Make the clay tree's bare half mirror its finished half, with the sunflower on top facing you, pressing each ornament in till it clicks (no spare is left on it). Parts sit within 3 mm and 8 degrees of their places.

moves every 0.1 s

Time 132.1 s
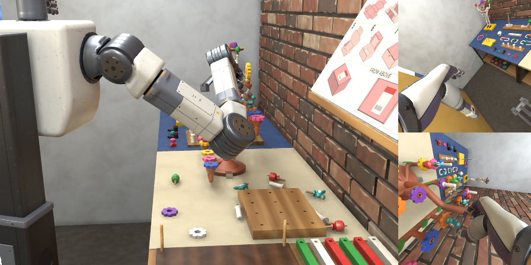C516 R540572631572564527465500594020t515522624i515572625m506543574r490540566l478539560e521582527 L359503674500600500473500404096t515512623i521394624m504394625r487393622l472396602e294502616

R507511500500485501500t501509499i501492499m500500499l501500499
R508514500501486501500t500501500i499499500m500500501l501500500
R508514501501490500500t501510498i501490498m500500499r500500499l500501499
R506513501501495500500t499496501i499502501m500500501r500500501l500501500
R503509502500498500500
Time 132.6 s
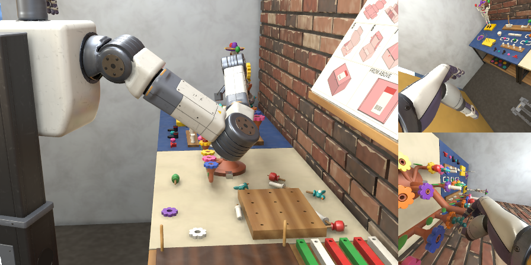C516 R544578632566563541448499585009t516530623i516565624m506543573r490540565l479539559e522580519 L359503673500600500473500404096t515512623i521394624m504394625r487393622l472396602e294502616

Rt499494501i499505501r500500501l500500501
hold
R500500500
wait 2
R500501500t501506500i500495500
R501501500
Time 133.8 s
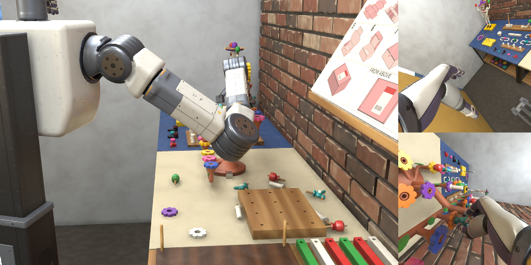C516 R544580632565564541448499585007t515531625i515563626m506543574r490540566l478539560e522580519 L359503673500600500473500404096t515512623i521394624m504394625r487393622l472396602e294502616

R500500500500499500500t501508497i501492497m500500498r500500498l501500498
R500500500500496500500t501514495i502487495m500500497r500500497
R501500499500492500500t502516495i503485495l501500497e503496495
R501501498500484500500t502516495m500500497r500500497
R502501497499476500500m500500497r500500497l501500497
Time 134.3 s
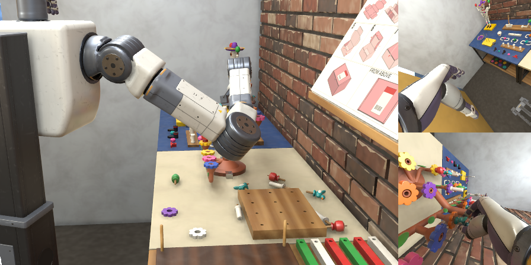C516 R544580632562564545442499581005t515532624i516561625m506543572r490540564l479539557e523578517 L359504674500600500473500404096t515512623i521394624m504394625r487393622l472396602e294503616

R504501496499468501500t502517495i502485495m500500497r500500497e511481493
R505501496500463501500m500500497r500500497l500500498e507488506
R505501497500461501500t502516495i502484494m500500497r500500497l500500498e505493520
R505500498500461500500m500500497l500500498
R505500499500463500500
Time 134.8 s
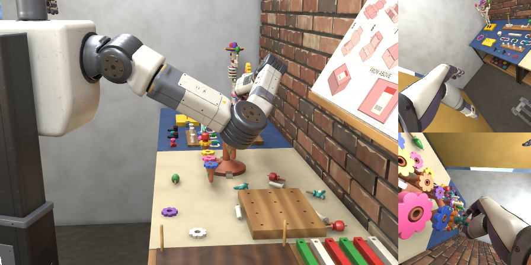C516 R545580632524564573405500532005t515533624i515561625m506544567r490540559l479540553e527572521 L359503673500600500473500404096t515512623i521394624m504394625r487393622l472396602e294502616

R505500499501466500500m500500497r500501498l500501498
R503500499500476500500
R502499500500485500500
R501500500499492500500m500501498r500501499l500501499
hold
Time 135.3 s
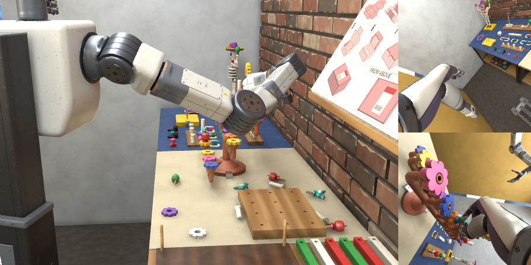C516 R545580632495564577400499495005t515533624i515561625m506544564r490541557l478541552e528568535 L359503674500600500473500404096t515512623i521394624m504394625r487393622l472396602e294502616

hold
R500500499500500500500r499502499
hold
hold
hold
Rt504525490i505475489m500500501r500500501
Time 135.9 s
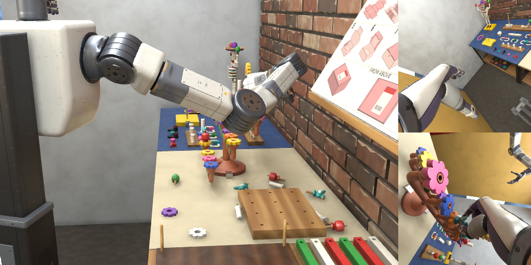C516 R545580631494564577400499494005t515533624i515561625m506545562r490543556l478541551e528568536 L359503674500600500473500404096t515512623i521394624m504394625r487393622l472396602e294502616

R500501500t505536482i507465481
R500503500500501500500t505537481i507464480
R500506500500503500500i508463480r500501499
R500509499499504500500
R499512499499504500500
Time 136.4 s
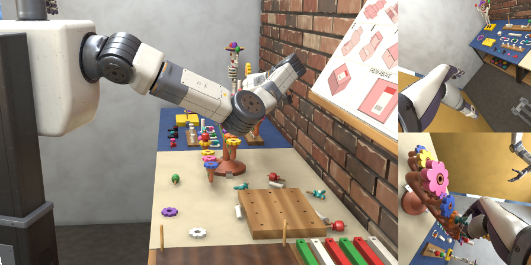C516 R545580632497563577400499498004t513534624i515561625m506545563r490543556l478541551e528568534 L359503673500600500473500404096t515512623i521394624m504394625r487393622l472396602e294502616

R500515500498505500500
R500518500498505500500
R500519500498504500500
R500518500498502500500
hold
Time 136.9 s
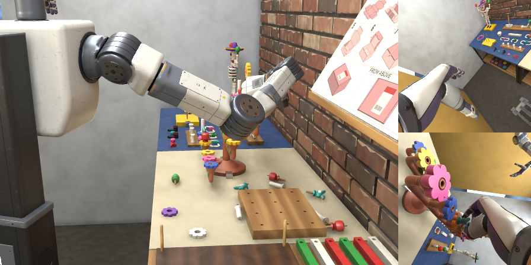C516 R545582631503563578400499504003t507535623i515561625m506545563r490543556l478541551e527570531 L359503673500600500473500404096t515512623i521394624m504394625r487393622l472396602e294502616

hold
R499513502
hold
hold
R499510502498498500500
R500508502498496500500
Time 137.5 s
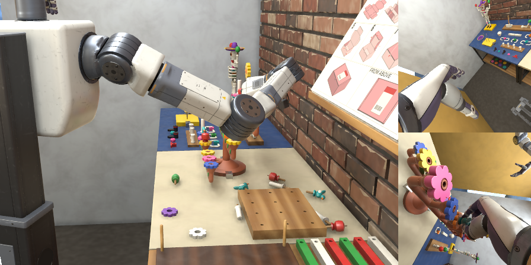C516 R545583631502563578400499504002t505536622i515561625m506545563r490543556l478541551e527570531 L359503673500600500473500404096t515512623i521394624m504394625r487393622l472396602e294502616

R500503502498493500500
R500498502498491500500
R500496502498491500500
R499494502499493500500t512534483i508463479m500500499
hold
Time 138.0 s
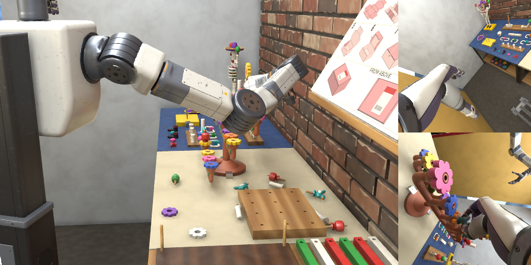C516 R546582631493565575400499492002t508536622i516562626m506545563r490543556l478541551e528568537 L360503674500600500473500404096t515512623i521394624m504394625r487393622l472396602e294502616

hold
R498496501501499500500
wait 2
Rt507526489i505470486
Rt502509497i501489496
R499497500t500499500i500501500
R500496499t500497500i500503500
R500492496t500496500i500505500
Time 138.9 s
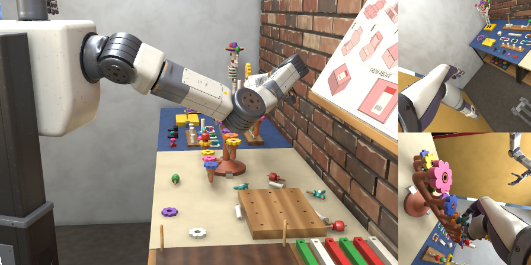C516 R546581631493565576400499491007t508533623i516565626m506545562r490543556l478541551e528567537 L359503674500600500473500404096t515512623i521394624m504394625r487393622l472396602e294502616

R501488493501501500500t503484501i499514499m500499505r500498503l500500503
R501484487501504501500t505484501m500499506r500499503l500499503
R501482482501508502500t505488501i499507499m500500506r500498506l501498506
R501485478501515504500t504496501m500500506r500499503l500499504
R501490476502521505500m500500506r500500502l500500503e500505448
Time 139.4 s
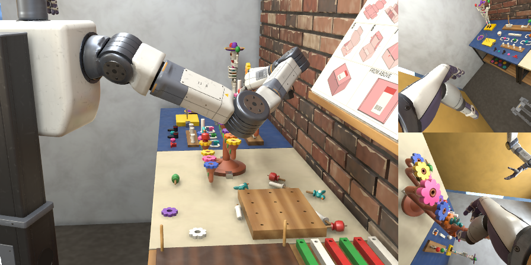C516 R546574624502564577400496506027t514518624i515576625m506544570r490541561l478540557e529567527 L359503674500600500473500404096t515512623i521394624m504394625r487393622l472396602e294502616

R502496476502525506500r500498503l500500502
R505500478502527507500r500499504
R509505482501528507500i500499501m500500501
R512509484500528507500l501500501
R515512487500528508500r500500501
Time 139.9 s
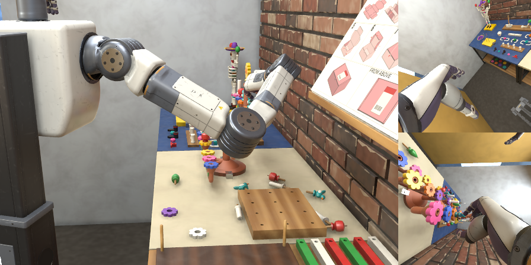C516 R551575614529564571414485549027t515518624i515576626m506544574r490540565l479540558e524573505 L359503673500600500473500404096t515512623i521394624m504394625r487393622l472396602e294503616

R518514489499528509500
R520516492498527512500l500499501
R521517495497525514500
R522520497496524517500
R522521498496523518500e502496498
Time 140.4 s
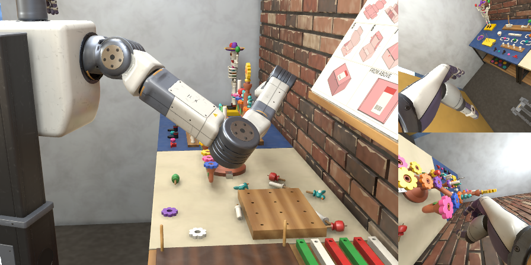C516 R562584610540575552448472580026t515518624i515575626m506544574r490540566l478539560e520577499 L359503673500600500473500404096t515512623i521394624m504394625r487393622l472396602e294503616

R523523500495523518500
R523524501495523518500
R522526502495522518500
R522527503495522518500
R522530504493520519500
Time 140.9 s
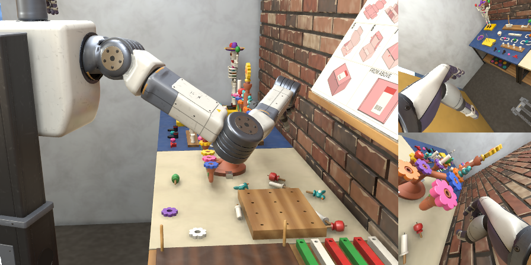C516 R572597610530590532491469595026t515518624i515575626m506544574r490540566l478539560e522575501 L359503673500600500473500404096t515512623i521394624m504394625r487393622l472396602e294502616

R522532505492518520500
R521536506492517522500
R519538507492516522500
R515541508491515523500
R511542509491514523500
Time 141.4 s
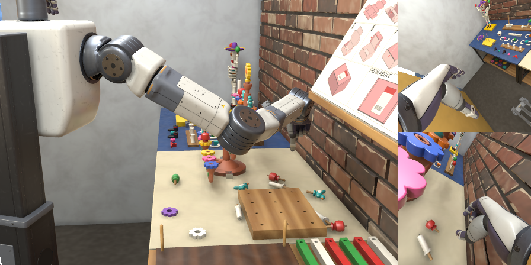C516 R580616612500599514526486596026t515518624i515575626m506544574r490540566l478539560e525575516 L359503673500600500473500404096t515512623i521394624m504394625r487393622l472396602e294502616

R504546510490512522500
R497549510489509521500
R489547511489505519500
R483541510490503516500
R483528508492501511500
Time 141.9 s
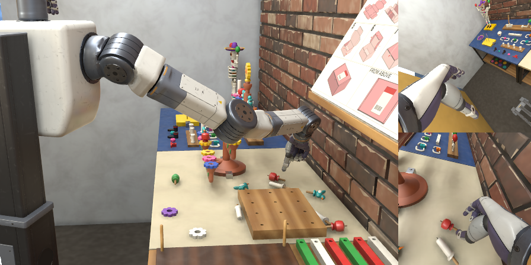C516 R575637617468595500537513592026t515518624i515575626m506544574r490540566l478539560e523575540 L359503674500600500473500404096t515512623i521394624m504394625r487393622l472396602e294502616

R488516504495500506500
R493507502498500503500
R497504500
hold
R500501500499500500500
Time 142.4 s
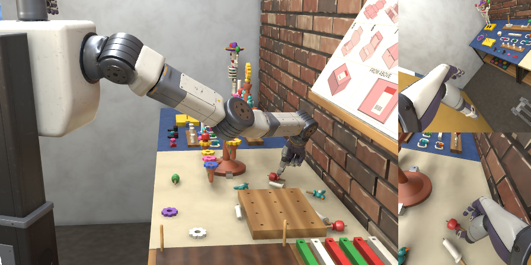C516 R572640617464593497536517592026t515518624i515575626m506544574r490540566l478539560e522575545 L359503673500600500473500404096t515512623i521394624m504394625r487393622l472396602e294502616

R500500500
hold
hold
hold
R498502500500501500500
R495504500
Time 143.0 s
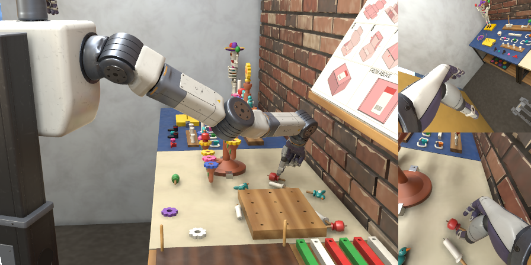C516 R572641617464593496537518591026t515518624i515575626m506544574r490540566l478539560e522575545 L359503674500600500473500404096t515512623i521394624m504394625r487393622l472396602e294502616

R491507499500501500500
R488508500501501499500
R487509499
R487508499500501500500
R491506499
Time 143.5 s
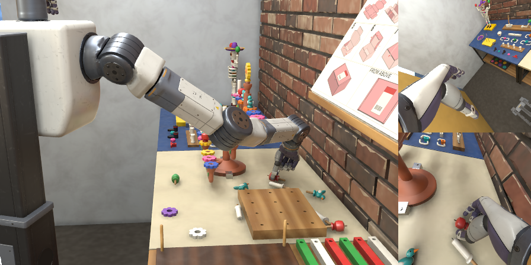C516 R566644617465593497538517591026t515518624i515575626m506544574r490540566l478539560e520580539 L359503673500600500473500404096t515512623i521394624m504394625r487393622l472396602e294503616

R494504500
R497502500
hold
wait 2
R500498501
R499497501
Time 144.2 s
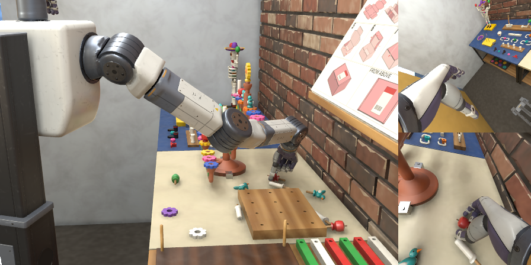C516 R565645617464593497538518591026t515518624i515575626m506544574r490540566l478539560e520581538 L359503673500600500473500404096t515512623i521394624m504394625r487393622l472396602e294502616

R498496501
R498496501
hold
hold
hold
Rt500505500i500493500
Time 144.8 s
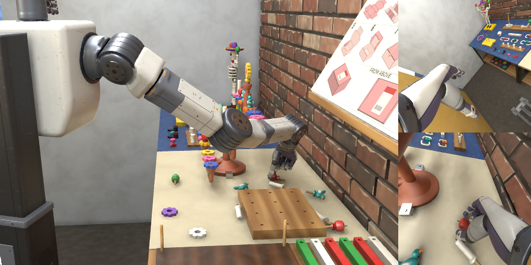C516 R564644617464593497538518591026t515518624i515575626m506544574r490540566l478539560e520581537 L359503674500600500473500404096t515512623i521394624m504394625r487393622l472396602e294502616

hold
Rt500505500i500493500
Rt500504500i500493500
Rt500504500i500493500
Rt500504500i500493500
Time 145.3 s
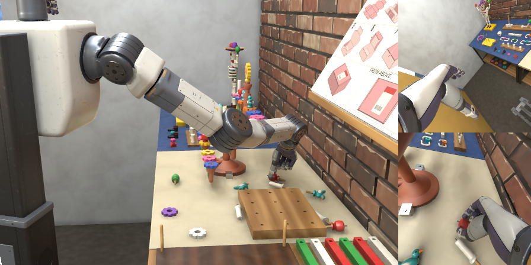C516 R564644617464593497538518591015t515524625i515565626m506544574r490540566l478539560e520581537 L359503673500600500473500404096t515512623i521394624m504394625r487393622l472396602e294502616

Rt500501500i500497499
Rt500506499i501492498
R501499500t501512497i502487496m500500497r500500497l501501498
R503497500t502517496i503484495
R508492500501500501500m500500497r500500497l501501497
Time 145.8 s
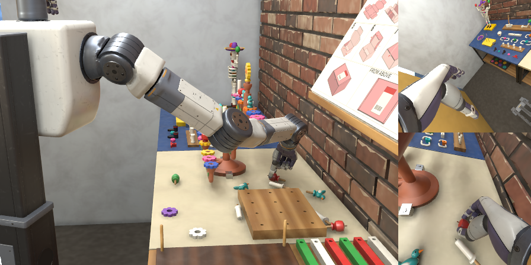C516 R565643617464593497538518591013t515525624i515562626m506544572r490540564l479539558e520581538 L359503673500600500473500404096t515512623i521394624m504394625r487393622l472396602e294503616

R512484500503501503500t502518495i503483494m500500497r500500497l501500497
R513472498506502507500m500500497r500500497
R512460496508503512500i502482494m500500497r500500497l500500498
R508450493511505517500t501518495m500500497r500500497l500500498
R504446492514506521500t502518495m500500497l500500498
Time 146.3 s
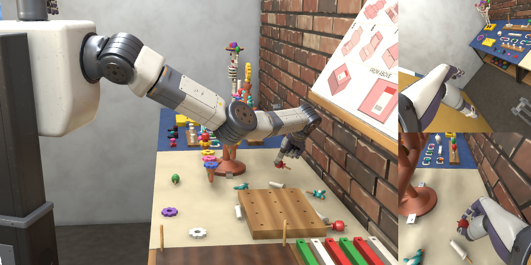C516 R570628617451587508540513591012t515526624i515562626m507544568r490540560l479540554e523575538 L359503674500600500473500404096t515512623i521394624m504394625r487393622l472396602e294502616

R500445490516506523500m500500497r500501497l500501498
R499447490516506523500m500500497l500501498
R498450490515506523500
R498452490515506523500
R497456490516506523500m500501498r499501499l500501499
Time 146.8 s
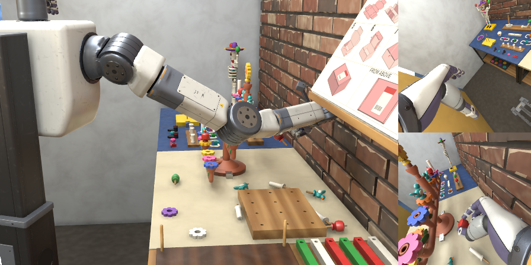C516 R568601613426558535546505589012t515526624i515562626m507544564r490541557l479541552e525575531 L359503673500600500473500404096t515512623i521394624m504394625r487393622l472396602e294503616

R495459491516506523500
R492462492516506523500
R491464493516506523500r500502499e488518487
R488468495516506523500
R486472497515506523500
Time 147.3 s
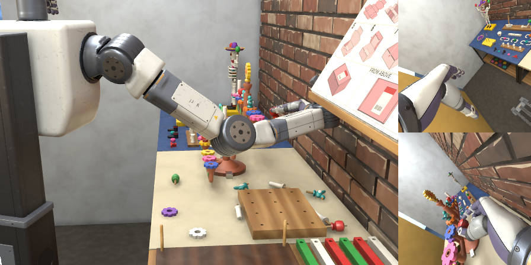C516 R564581610417515553554500584013t515526624i515562626m507545562r490543556l478542551e520582525 L359503673500600500473500404096t515512623i521394624m504394625r487393622l472396602e294502616

R480477501514505521500
R474480506512504518500
R468485511509503512500
R467490513506502507500
R474496511503501504500
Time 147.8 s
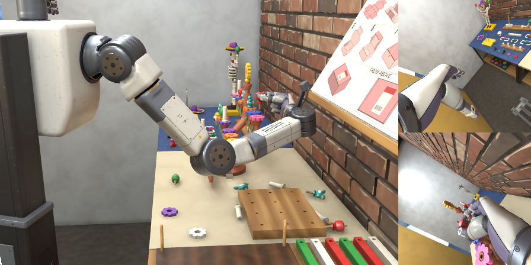C516 R552571613421484559559500580013t515526624i515562626m507545562r490543556l478542551e507596524 L359503674500600500473500404096t515512623i521394624m504394625r487393622l472396602e294502616

R483499508
R492501505
R496501503
hold
hold
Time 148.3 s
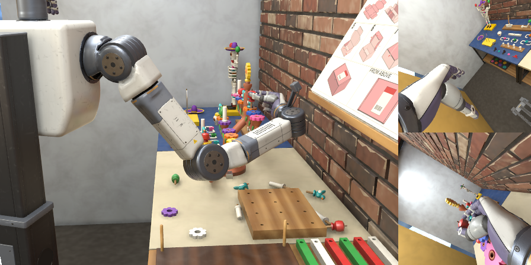C516 R547571616421482559560500580013t515526624i515562626m507545562r490543556l478542551e503599524 L359503674500600500473500404096t515512623i521394624m504394625r487393622l472396602e294502616

hold
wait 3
R501501499499500499500
R503502499498500499500
R504503499
R504504499498500500500
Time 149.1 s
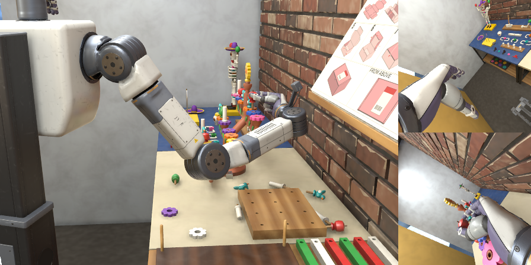C516 R548572615421484559560501580013t515526624i515562626m507545562r490543556l478542551e504598524 L359503673500600500473500404096t515512623i521394624m504394625r487393622l472396602e294502616

R503505499498500500500
R502508499
R501511499499500500500
R500514499
R500514500
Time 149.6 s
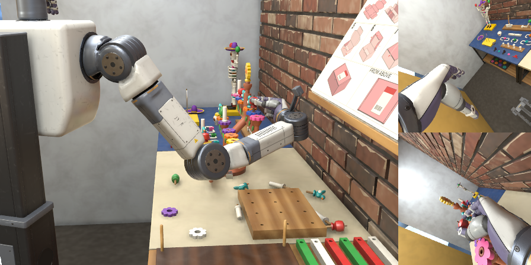C516 R549576615421485559560503580013t515526624i515562626m507545562r490543556l478542551e504598523 L359503673500600500473500404096t515512623i521394624m504394625r487393622l472396602e294502616

R500512500
R500508500
R500505500
hold
hold
Rt502523493i504478492m500500501
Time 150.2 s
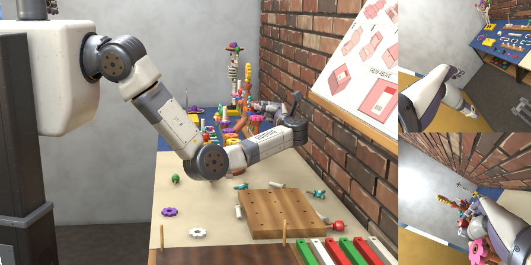C516 R549579615421485559560503580013t515526624i515562626m507545562r490543556l478542551e503599524 L359503673500600500473500404096t515512623i521394624m504394625r487393622l472396602e294502616

R500501500t503535486i506467484r500500501
R500503500t504540482i508462479
R500506500t504541481i507461478
R500509500
R500512501r500500499
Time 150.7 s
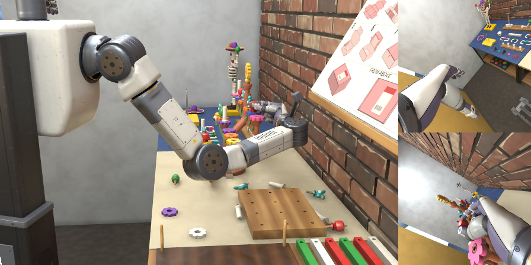C516 R549580615421485559560502580011t517528624i516562626m507545563r490543556l478542551e503599524 L359503673500600500473500404096t515512623i521394624m504394625r487393622l472396602e294502616

R500515501
R500518501
R500518501
R500519501
hold
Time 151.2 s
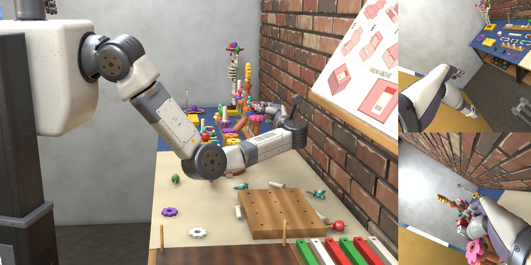C516 R549581615421484559560500580011t520528624i518563626m507545563r490543556l478542551e503599525 L358503673501600500473500404096t515512623i521394624m504394625r487393622l472396602e293502616

Rt501539482i506460477m500500499
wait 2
R500515501
R500511501
R500505501
R500500501
